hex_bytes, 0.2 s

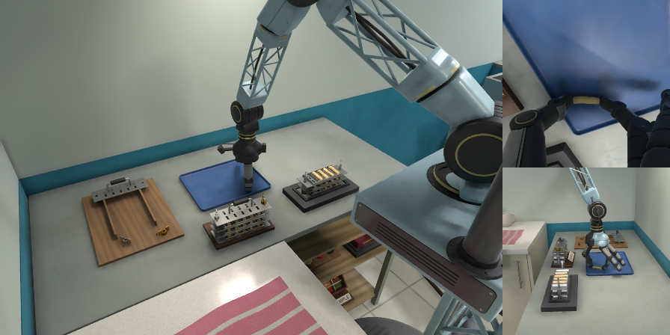R -7 742 1022, 1 100 0, -6 0 100, 48, tips 0 -37 176, 30 125 157, 0 35 178, -30 125 157. Base. Camera 1590, 1 56 83, 100 -1 0

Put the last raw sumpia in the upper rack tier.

8018007DA800800800B678008167F58007C68218007DF7F58007DB826800800800
